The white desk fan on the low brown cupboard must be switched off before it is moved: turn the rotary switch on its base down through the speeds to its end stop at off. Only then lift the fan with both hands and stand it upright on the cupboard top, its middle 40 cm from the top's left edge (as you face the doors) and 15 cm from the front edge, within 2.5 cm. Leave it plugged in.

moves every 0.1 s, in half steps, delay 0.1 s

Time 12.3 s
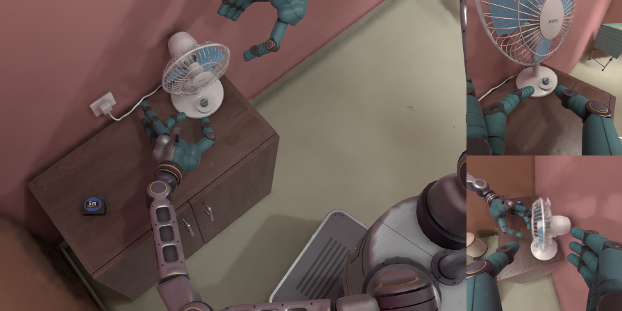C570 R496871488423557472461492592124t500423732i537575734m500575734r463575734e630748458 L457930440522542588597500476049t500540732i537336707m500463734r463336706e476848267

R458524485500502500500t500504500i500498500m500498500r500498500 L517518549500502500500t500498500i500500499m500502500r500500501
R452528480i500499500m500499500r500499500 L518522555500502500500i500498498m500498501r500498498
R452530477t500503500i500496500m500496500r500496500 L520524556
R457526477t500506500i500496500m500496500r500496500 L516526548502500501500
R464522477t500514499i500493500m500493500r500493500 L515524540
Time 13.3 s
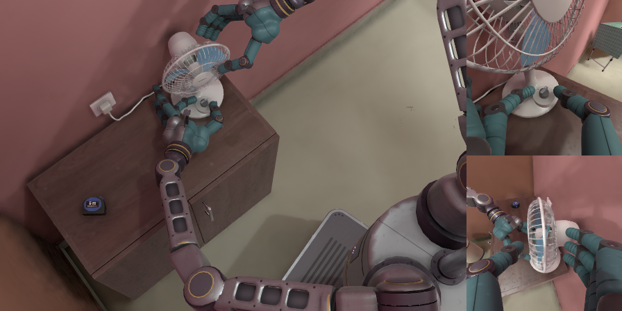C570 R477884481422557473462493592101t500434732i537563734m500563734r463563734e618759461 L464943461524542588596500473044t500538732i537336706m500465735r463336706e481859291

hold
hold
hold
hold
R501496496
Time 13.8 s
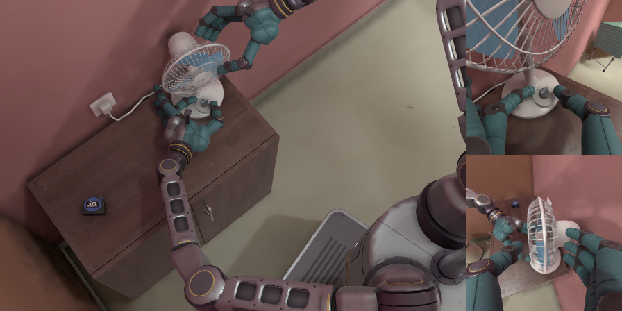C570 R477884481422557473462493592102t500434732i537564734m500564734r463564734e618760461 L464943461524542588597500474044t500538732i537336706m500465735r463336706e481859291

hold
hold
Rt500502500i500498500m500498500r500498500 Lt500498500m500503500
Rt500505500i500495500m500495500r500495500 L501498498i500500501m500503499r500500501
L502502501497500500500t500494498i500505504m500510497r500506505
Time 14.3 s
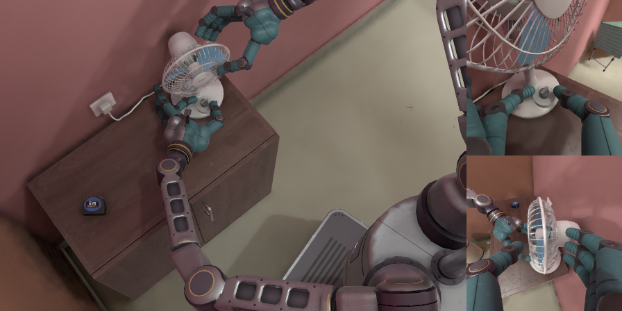C570 R477884480422557473462493592100t500434732i537563734m500563734r463563734e618760461 L464943461524542588597500474042t500537732i537336706m500466735r463336706e481859291

Rt500505500i500495500m500495500r500495500 L502504504t500500501i500500501m500501500r500500501
Rt500505500i500495500m500495500r500495500 L502504504t500495499i500503503m500507499r500503503
Rt500505500i500495500m500495500r500495500 L502504501t500500501i500497498m500497502r500497497
Rt500505500i500495500m500495500r500495500 L502502501
Rt500505500i500495500m500495500r500495500 L503500502m500496501
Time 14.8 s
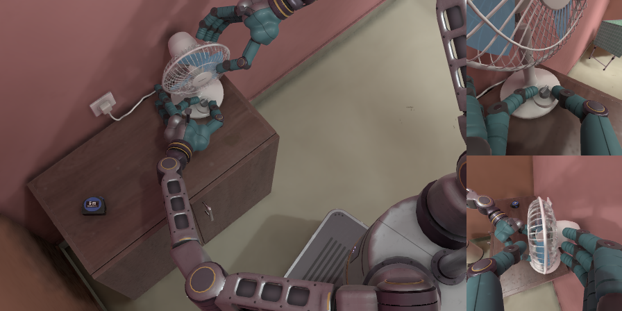C570 R477884480422557473462493592084t500442732i537554735m500554735r463554735e618760461 L464945463524543587596500474035t500534732i537336707m500470735r463338708e481859293

Rt500505500i500495500m500495500r500495500 L503502502
Rt500505500i500495500m500495500r500495500 L502502501
Rt500505500i500495500m500495500r500495500 L500502500
Rt500505500i500495500m500495500r500495500 L501496496
Rt500500499i500495500m500499500r500499500 L501496496
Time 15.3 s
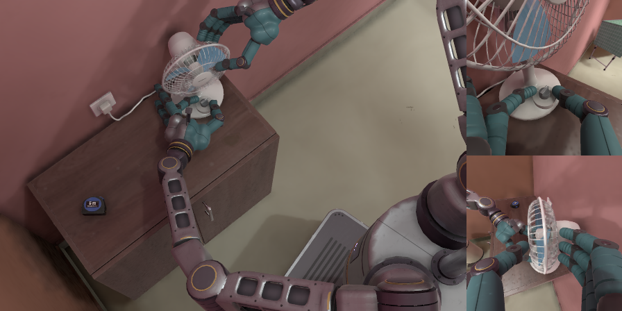C570 R477884481422557473462493592072t500448732i537548735m500548735r463548735e618760461 L464946463524543587596500474037t500534732i537336707m500469734r463336706e482860294

Rt500502500i500499500m500499500
Rt500504499r500499499
hold
hold
Rt500507499i500497499m500497499r500496500 Lt500499500
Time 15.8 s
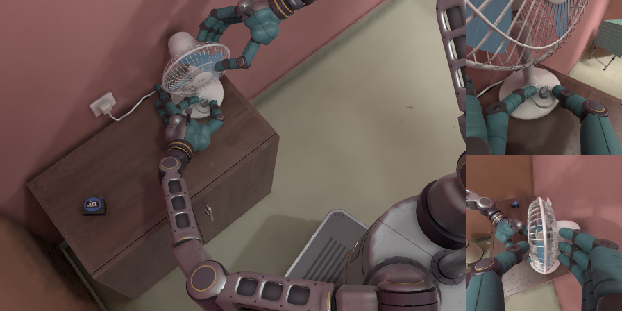C570 R477884480422557473462493592072t500448732i537548735m500548735r463549734e618760461 L464946463524543587597500474037t500534732i537336707m500469734r463336706e482860294

Rt500513497i500494498m500494498r500493499 Lt500495500m500505500
Rt500517496i500492498m500491498r500491498
Lt500495500m500505500
Ri500492499r500491499 Lt500495500m500505500
Lt500495500m500505500
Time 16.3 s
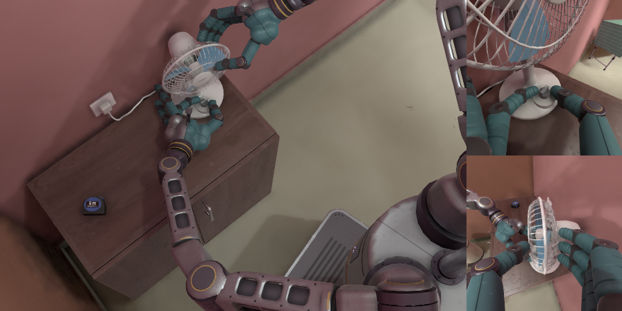C570 R477884480422557473462493592070t500449731i537547734m500547734r463548734e618760461 L464946463524543587597500474027t500530732i537336707m500474734r463336706e482860294

Lt500494500m500505500
Lt500497498m500504498r500501501
Lt500492496i500505504m500512495r500505505
Lt500489495i500510509m500517493r500509508
Lt500493497i500510508m500510496r500510508
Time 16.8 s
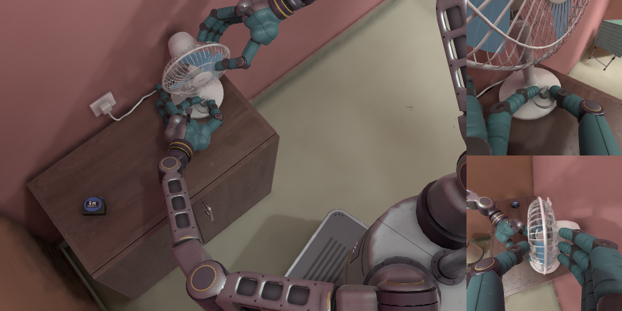C570 R477884480422557473462493592070t500449732i537546734m500547734r463547734e618760461 L464946463524543587597500474022t500527732i537339710m500477734r463339709e482860294

Lt500495498i500510508m500508497r500510508
Li500510508r500510507
Li500511507r500511507
Li500510506r500511507
Li500507505r500511507
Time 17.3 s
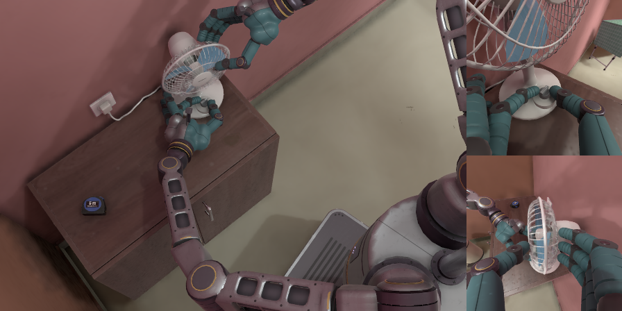C570 R477884480422557473462493592070t500449732i537546734m500547734r463547734e618760461 L464946463524543587597500474022t500527731i537359724m500476734r463358723e482860294

Li500510506r500511506
L501496496502494501500i500506504r500511506
L502496497500484500500i500500499r500509505
L505496497500472500500t500494498i500500499m500509497r500508503
L508496496500466500500t500492497i500501500m500511496
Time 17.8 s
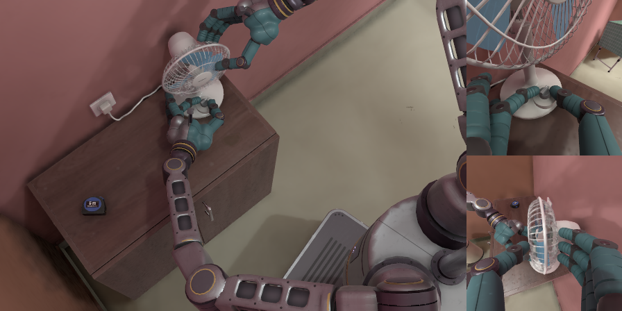C570 R477884480422557473462493592070t500449732i537546734m500547734r463547735e618760461 L464946463514543589599500484022t500528732i537365727m500477734r463374731e481859289

L509496495500462500500t500493498i500506503m500508497r500503501
L510498497500462500500t500492498i500507503m500510497
L510498497500462500500t500491497m500512496
L510498497500462500500t500490497i500505502m500514495
L508498499500462500500t500489496i500504502m500517493r500499500
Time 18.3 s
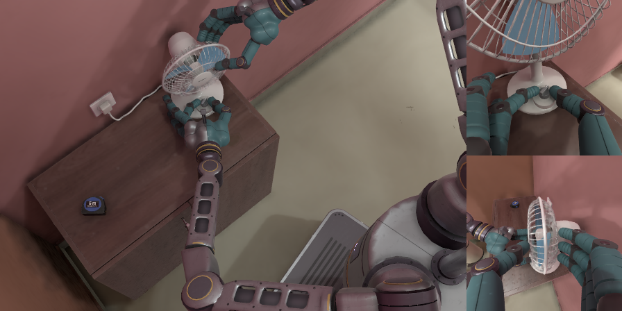C570 R477884480422557473462493592070t500449732i537546734m500547734r463547735e618760461 L465946463483543589598500519022t500527732i537373731m500477734r463376732e479857287

L510500497500462500500t500488496i500503501m500519493
L510500497500460500500
L511500499500460500500t500487496
L510500500498460499500r500501500
L510502500498460499500e529524571
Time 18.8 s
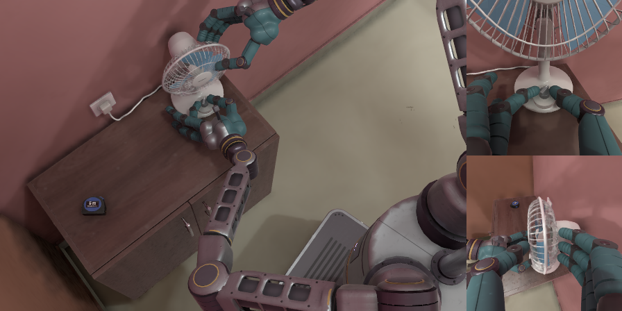C570 R477884480422557473462493592070t500449732i537546734m500547734r463547735e618760461 L466946463456542579587500549021t500527732i537376732m500477734r463375732e483862294

L510502500500460500500e524502593
L510502500500460500500e525484608
L510502500498466499500e523482597
L508502499498476499500e520486574
L507502498498482499500e518492555
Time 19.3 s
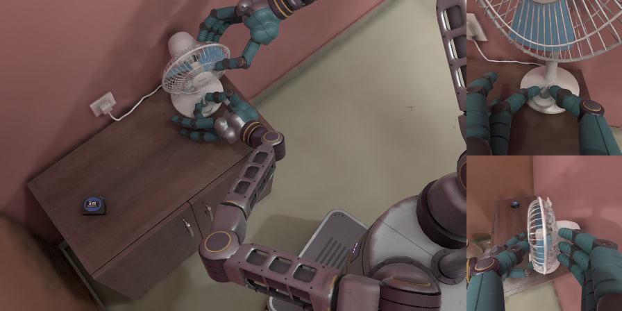C570 R477884480422557473462493592070t500449732i537546734m500547734r463547735e618759461 L467945464433542562568499574021t500527732i537376732m500477734r463376732e488861314

L505502497498484499500e519492548
R501496496 L507502498497486498500e518492545
L507502498498486499500e518492545
L507502498498486499500e519494543
R502496497 L507502498498486499500e519494543
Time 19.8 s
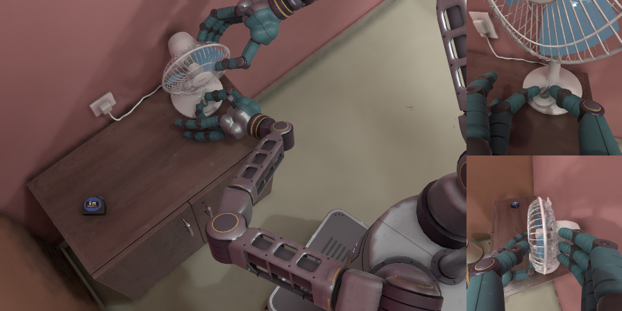C570 R477884480422557473462493592070t500449732i537546734m500547734r463547735e618759461 L467945464426542553558499582021t500527732i537376732m500478734r463376732e492858325

L507502498498486499500e522494543
L507502498498486499500e522494543
L507502498498486499500e524494541
L508502499498486499500e525494543
L508502499498482499500e534492554
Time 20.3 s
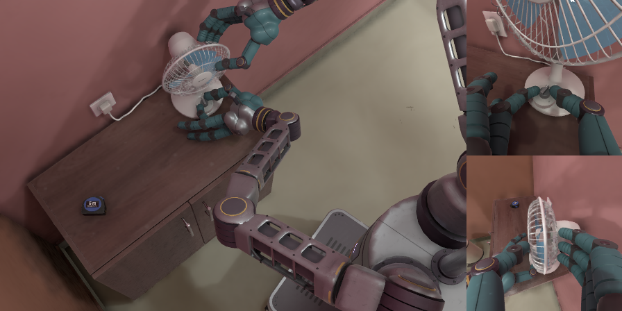C570 R477884480422557473462493592070t500449732i537546734m500547734r463547735e618759461 L467945464420542542546499589021t500527732i537376732m500478734r463376732e497855337

L510502500498474499500e550492572
L509504502498472499500e556494574
R501496498 L500496497500510500500e487508477
hold
L493496489m500520491
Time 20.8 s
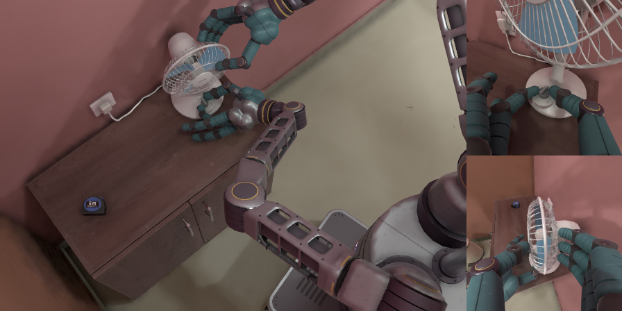C570 R477884480422557472461493592070t500449731i537546734m500547734r463547735e618760461 L467945464418542539543499590021t500527732i537376732m500478734r463376732e499855340

R503496500 L500496503
R503496502 L502496504
hold
R501496498 L500496497
hold
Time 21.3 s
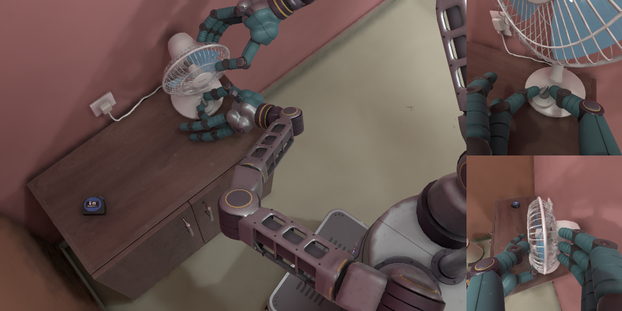C570 R477884480422557472461493592070t500449731i537546734m500547734r463547735e618760461 L467945464418542539543499590021t500526732i537376732m500477734r463376732e499855340

L501496498t500489495m500517493
Lt500491497i500501501m500513496
Lt500494498m500510497
L501496498t500495498m500509497
hold
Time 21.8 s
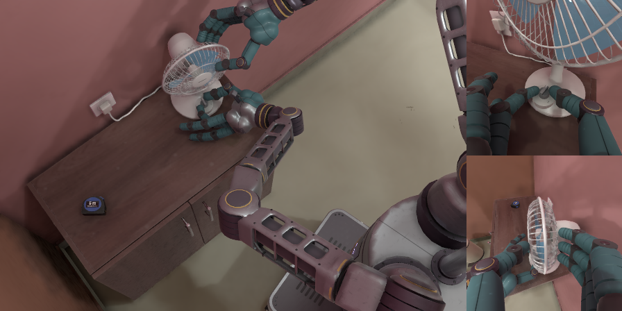C570 R477884480422557472462493592070t500449731i537546734m500547734r463547735e618760461 L467945464418542539543499590022t500526732i537376733m500476734r463376732e499855340

hold
hold
hold
hold
hold
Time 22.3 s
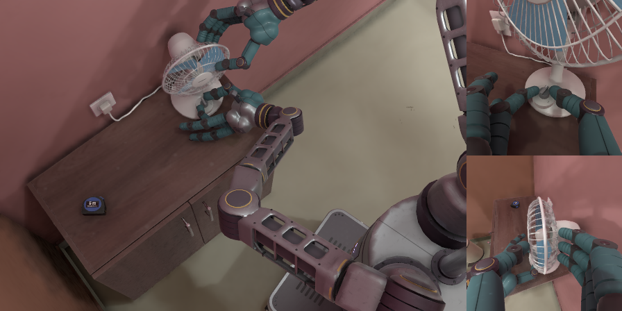C570 R477884480422557472462493592070t500449731i537546734m500547734r463547735e618760461 L467945464418542539543499590022t500527732i537377733m500476734r463376732e499855340

hold
hold
hold
hold
hold
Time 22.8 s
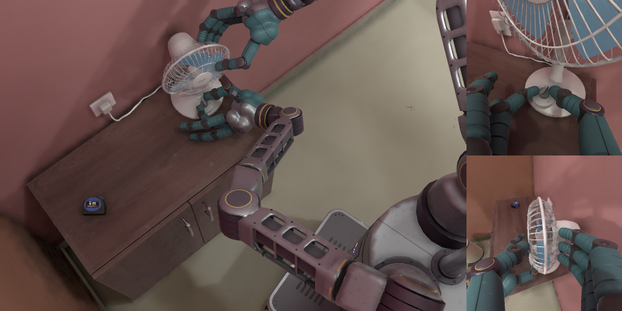C570 R477884480422557472462493592070t500449731i537546734m500547734r463547735e618760461 L467945464418542539543499590022t500527732i537377733m500476734r463376732e499855340

hold
hold
hold
hold
hold
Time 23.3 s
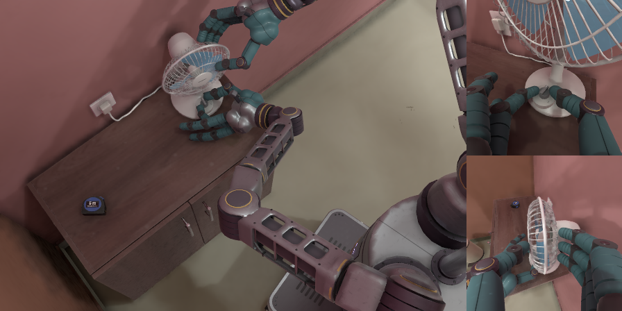C570 R477884480422557472462493592070t500449731i537546734m500547734r463547735e618760461 L467945464418542539543499590022t500527732i537377733m500476734r463376732e499855340

hold
hold
hold
Lt500497499m500505498
Lt500499500m500501500
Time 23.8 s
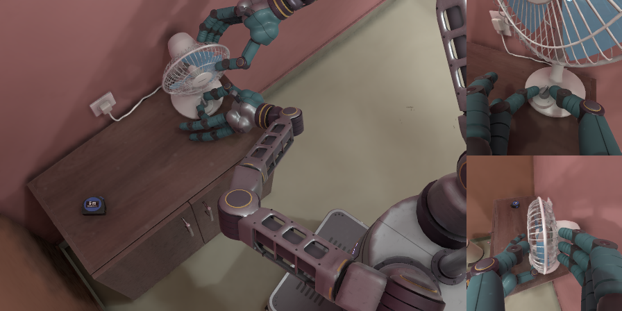C570 R477884480422557472462493592070t500449731i537546734m500547734r463547735e618760461 L467945464418542539543499590022t500527732i537377733m500476734r463376732e499855340

Lt500501500m500499500
Lt500502500m500499500
Lt500503500m500498500
Lt500503500m500498500
Lt500509500i500485492m500492500r500485493
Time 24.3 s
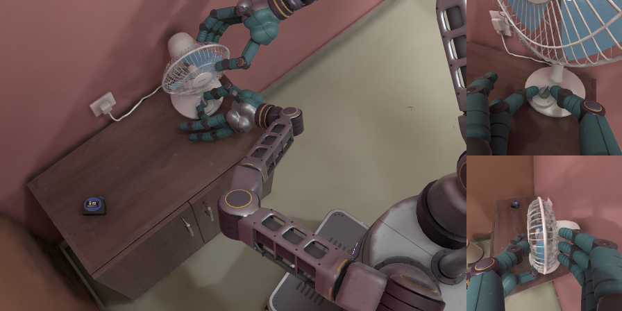C570 R477884480422557472462493592070t500449731i537546734m500547734r463547735e618760461 L467945464418542539543499590027t500529732i537377733m500474735r463376732e499855340

Lt500513500i500475486m500490500r500478488
Lt500512500i500474485r500478487
Lt500505500i500477484r500479486
Lt500499500i500484488m500499500r500483488
Li500490491r500487490
